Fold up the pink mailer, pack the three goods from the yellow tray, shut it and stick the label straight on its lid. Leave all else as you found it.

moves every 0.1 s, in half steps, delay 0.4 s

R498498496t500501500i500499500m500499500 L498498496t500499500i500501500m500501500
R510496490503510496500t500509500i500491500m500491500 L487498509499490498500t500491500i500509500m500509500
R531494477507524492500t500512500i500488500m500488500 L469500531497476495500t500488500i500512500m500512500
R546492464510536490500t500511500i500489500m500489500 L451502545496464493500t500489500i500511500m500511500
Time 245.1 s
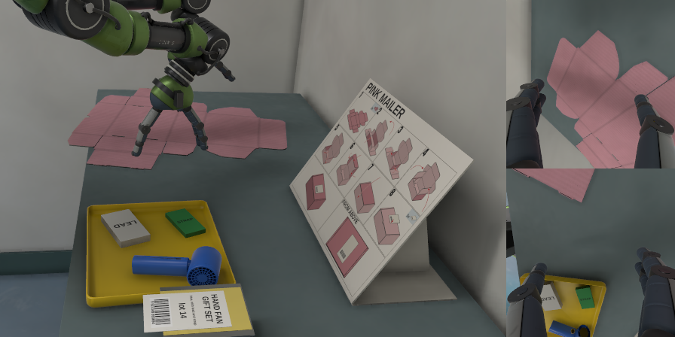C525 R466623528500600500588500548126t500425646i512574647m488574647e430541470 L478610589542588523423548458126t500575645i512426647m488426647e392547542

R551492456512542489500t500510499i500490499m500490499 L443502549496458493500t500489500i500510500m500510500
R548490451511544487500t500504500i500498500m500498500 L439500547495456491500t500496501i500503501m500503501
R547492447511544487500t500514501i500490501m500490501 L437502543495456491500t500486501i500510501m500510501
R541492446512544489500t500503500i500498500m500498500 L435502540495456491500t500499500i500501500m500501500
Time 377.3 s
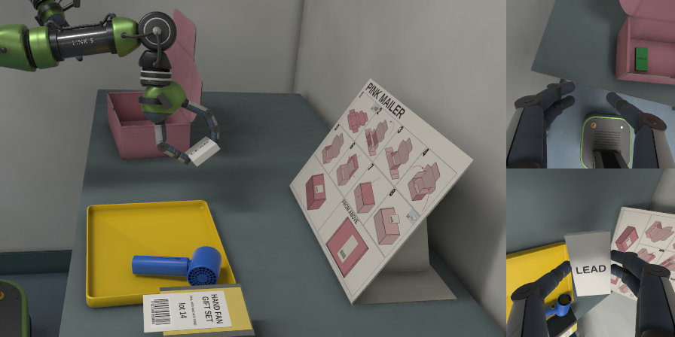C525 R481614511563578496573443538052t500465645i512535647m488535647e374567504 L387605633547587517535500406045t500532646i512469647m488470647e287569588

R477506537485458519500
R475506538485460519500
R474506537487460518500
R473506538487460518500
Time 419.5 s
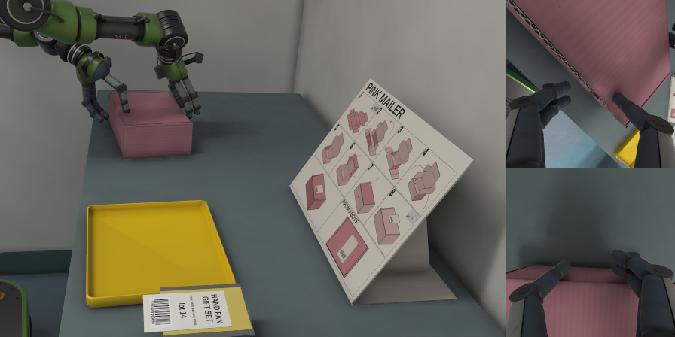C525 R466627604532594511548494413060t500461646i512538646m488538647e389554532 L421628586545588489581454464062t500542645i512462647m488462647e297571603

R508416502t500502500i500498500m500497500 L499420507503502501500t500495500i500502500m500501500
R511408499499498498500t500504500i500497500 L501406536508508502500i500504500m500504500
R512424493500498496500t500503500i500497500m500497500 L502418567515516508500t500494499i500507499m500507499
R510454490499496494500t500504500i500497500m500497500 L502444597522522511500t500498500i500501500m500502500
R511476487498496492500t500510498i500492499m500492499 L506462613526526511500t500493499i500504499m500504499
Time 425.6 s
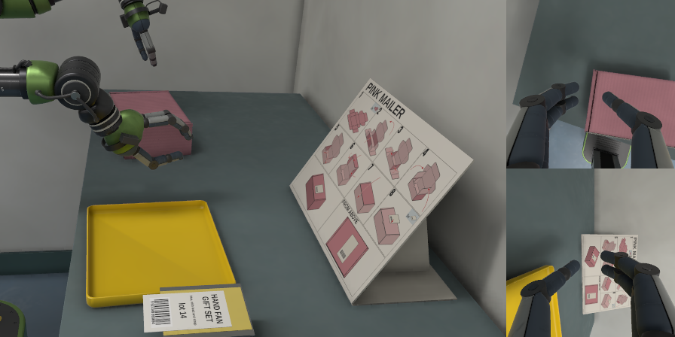C525 R473613504585531541528405514030t500476645i512523646m488523647e344572473 L440602622527594521539509409034t500526646i512475647m488475647e341568593

B490437467
B491442469
B492447472
B493453475
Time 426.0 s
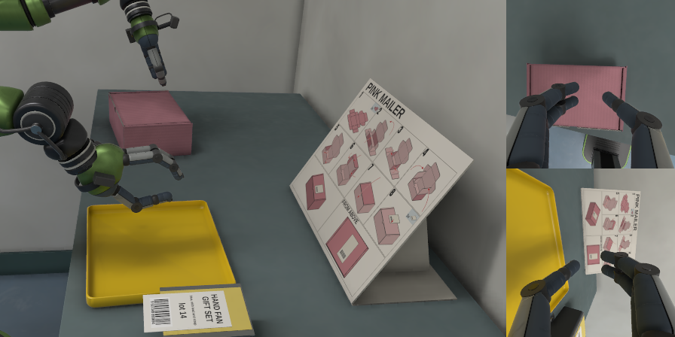C525 R473613459589531533529405511030t500476645i512523646m488523647e342572442 L452602580529594518530510405034t500526646i512475647m488475647e351568561

B494461479
B495470484
B497479489
B499489494
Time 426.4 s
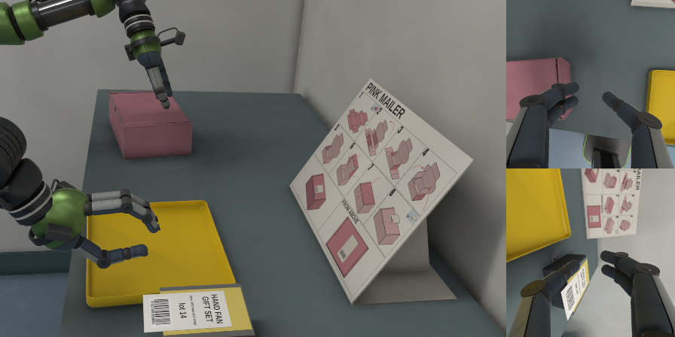C525 R468613415592531524530405508030t500476645i512523646m488523647e336572408 L460602538531594516520510403034t500526646i512475647m488475647e358568526

R498498505
hold
hold
hold
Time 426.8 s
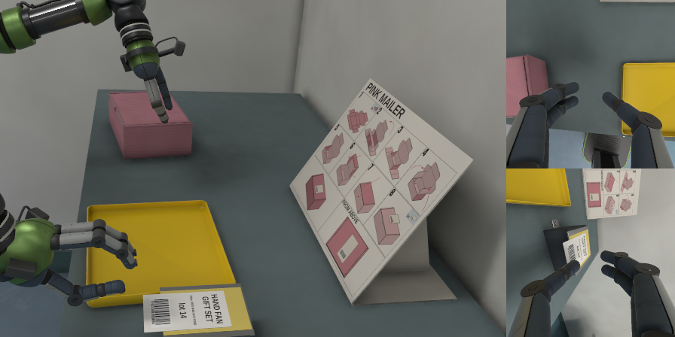C525 R465613400593531520530405506030t500476645i512523646m488523647e333572398 L462601523531594515517510402034t500526646i512475647m488475647e359568515

hold
hold
hold
hold
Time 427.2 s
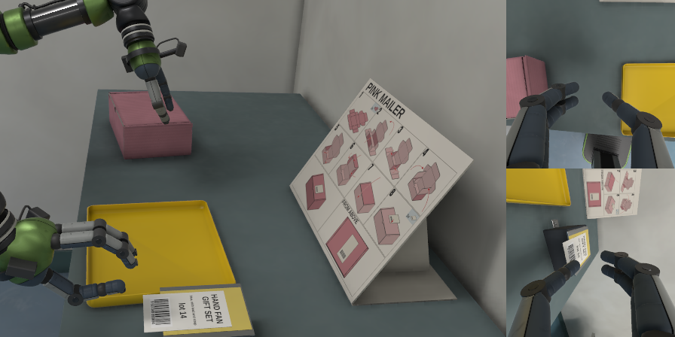C525 R466613401593531520531405507030t500476645i512523646m488523647e333572398 L462602524531594514516509402034t500526646i512475647m488475647e359568514

hold
R500530496501502493500
R501558490503502485500t500504499i500498499m500497499
R505574488504502482500t500503500i500497500m500497500
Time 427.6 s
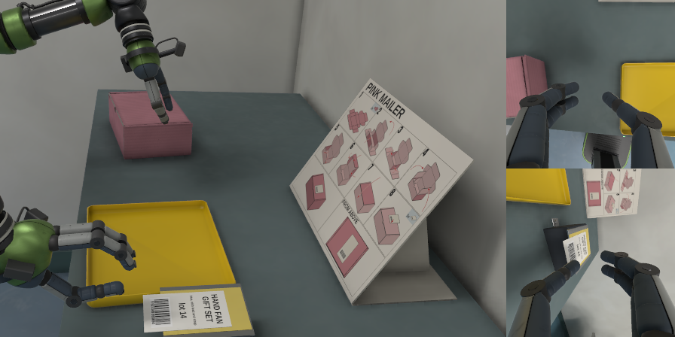C525 R465613400593531520531405507030t500476645i512523646m488523647e333572398 L462602523531594514516510402034t500526646i512475647m488475647e359568514

R510566490504502482500i500498500m500498500
R519546497504502486500t500505498i500496499m500496499
R526530502503502489500t500504500i500496500m500496500
R535514506501500490500t500504500m500496500
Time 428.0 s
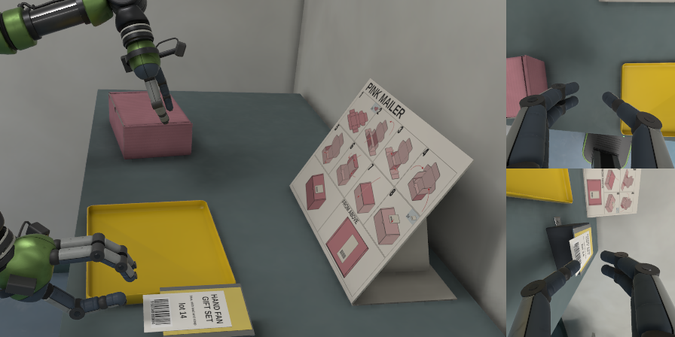C525 R466619399594526520526403506027t500477645i512522646m488522646e333572398 L462602523531594514516509402034t500526646i512475647m488475647e359568514

R539508509501500490500t500502501i500497501m500497501
R529502507t500503501i500496501m500496501
Rt500504500i500496500m500496500
Rt500505500i500495500m500494500
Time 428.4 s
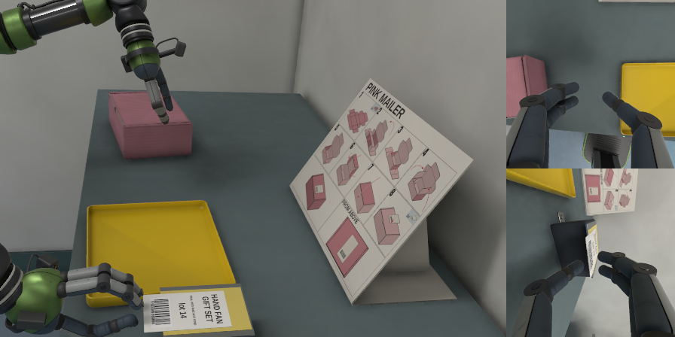C525 R471627399597517519516401503018t500482645i512518646m488517646e339572397 L462602523531594514516510402034t500526646i512475647m488475647e359568514

Rt500505500i500495500m500494500
Rt500504500i500495500m500495500
Rt500505500i500495500m500494500
Rt500505500i500495500m500494500
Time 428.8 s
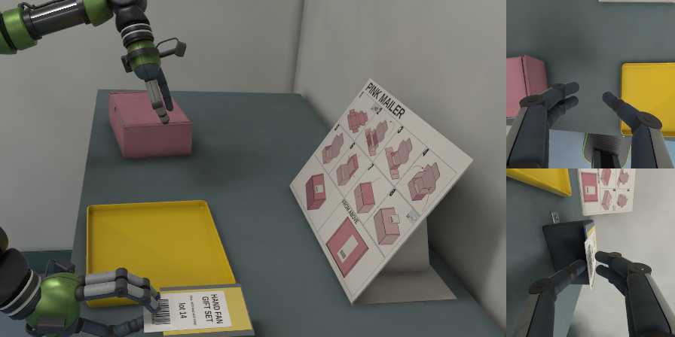C525 R475628400597514519514401503010t500486645i512514647m488513647e342572397 L462602523531594514516510402034t500526646i512475647m488475647e359568514

Rt500505500i500495500
Rt500503498i500497498m500496498
Rt500507496i500494497m500493496
Rt500510494i500493496m500491495
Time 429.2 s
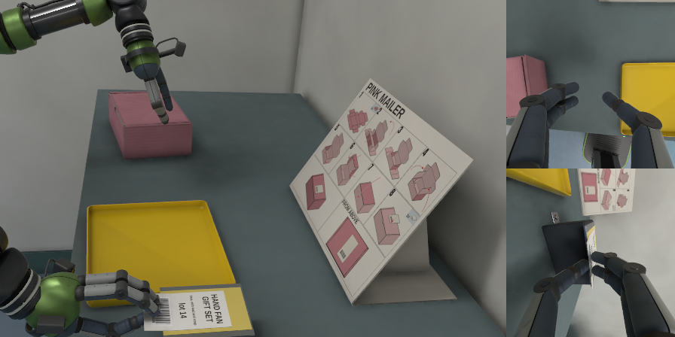C525 R475628400597514519514401503000t500492645i512508647m488507647e342572397 L462602523531594514516510402034t500526646i512475647m488475647e359568514

Rm500492496
R497492499499500503500i500493497
R497482499499500507500
R495474498499500510500t500509496
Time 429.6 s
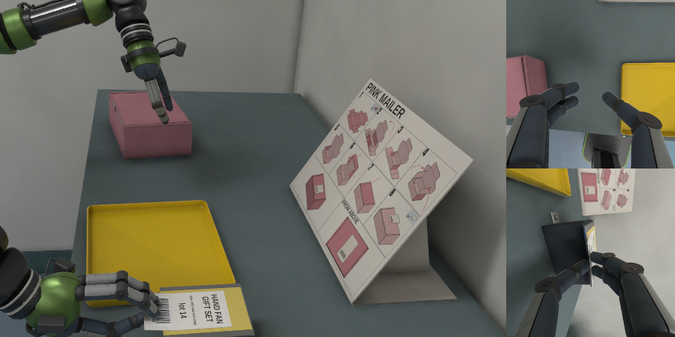C525 R475628400597514519514401503000t500492645i512507646m488507647e342572397 L462602523531594514516510402034t500526646i512475647m488475647e359568514

R492468498497500511500
R485460497497500511500i500493497
R485450497498500513500m500492497
R480440497499500510500
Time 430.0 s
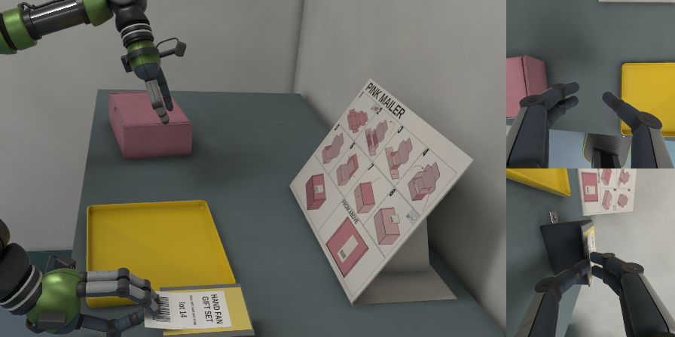C525 R475626400597517519517402503000t500493644i512506646m488506646e342572397 L462602523531594514516510402034t500526646i512475647m488475647e359568514

R479430495
R482416496501500497500
R485410497501500490500
R490432499
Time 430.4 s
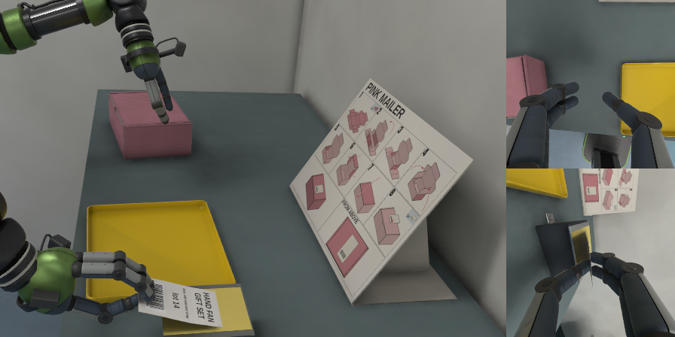C525 R473619399595524519523403505000t500493644i512506646m488506646e340572397 L462602523531594514516510402034t500526646i512475647m488475647e359568514

R496464500
hold
hold
hold
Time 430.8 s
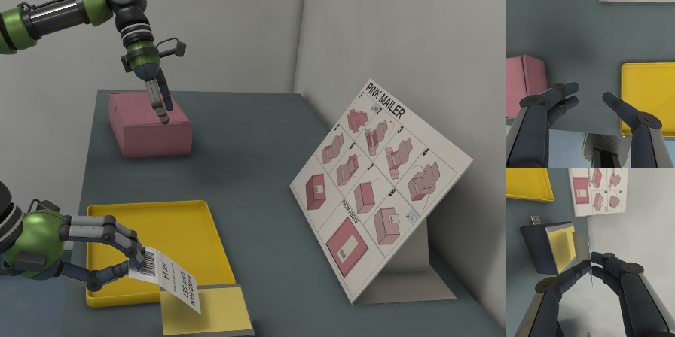C525 R470605399596522519522403504000t500493644i512506646m488506647e335572397 L462602523531594514516510402034t500526646i512475647m488475647e359568514

hold
B498505500
B495513500
B491523499
